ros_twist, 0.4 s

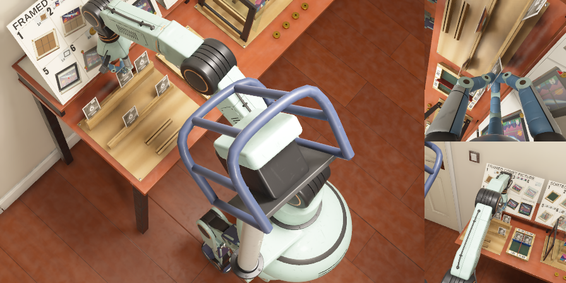R 548 138 133, -23 -4 -97, 96 16 -24, 0, tips 0 -8 146, 6 4 146, -6 4 145. Base. Camera -124 543 1675, 20 -29 -94, -63 -77 10

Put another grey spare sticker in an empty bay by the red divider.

twist: {linear: {x: 0.008, y: 0.002, z: 0.031}, angular: {x: 0.00, y: 0.00, z: 0.00}}
gripper: {position: 0.000}
thumb: {thumb_x: 0.000, thumb_y: 0.000, thumb_z: 0.000}
index: {index_x: 0.000, index_y: 0.000, index_z: 0.000}
middle: {middle_x: 0.003, middle_y: -0.001, middle_z: -0.003}
cmd_vel: {linear: {x: 0.000, y: 0.000}, angular: {z: 0.000}}
